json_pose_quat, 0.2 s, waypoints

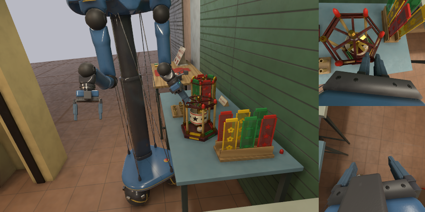R 424 -427 1087, 44 -27 -85, -18 -96 22, 94. L 452 118 1026, 37 41 -83, 74 -67 0, 17. Base. Camera 1218 -481 1447, -80 43 -42, 51 86 -9
{"right": {"position": [0.424, -0.427, 1.087], "rotation": [0.127, 0.961, -0.061, 0.239], "gripper": 0.094}, "left": {"position": [0.452, 0.118, 1.026], "rotation": [0.115, -0.876, -0.387, -0.264], "gripper": 0.017}, "base": [0.000, 0.000, 0.000]}

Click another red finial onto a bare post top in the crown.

{"left": {"position": [0.452, 0.117, 1.021], "rotation": [0.113, -0.877, -0.388, -0.260], "gripper": 0.000}}
